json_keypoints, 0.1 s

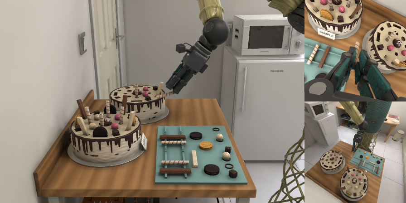R 637 -191 174, 55 -23 -81, -28 -96 8, 10. Base. Camera 1002 798 512, -26 -90 -35, -96 28 -2
{"arm": {"points": [571.3, -163.8, 271.3, 641.0, -176.3, 173.3, 632.4, -205.4, 175.6]}, "base": [0.0, 0.0, 0.000]}

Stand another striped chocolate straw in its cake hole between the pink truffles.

{"arm": {"points": [603.2, -209.0, 312.8, 649.6, -218.5, 201.7, 643.0, -245.4, 204.7]}, "base": [-0.1, 0.0, 0.000]}
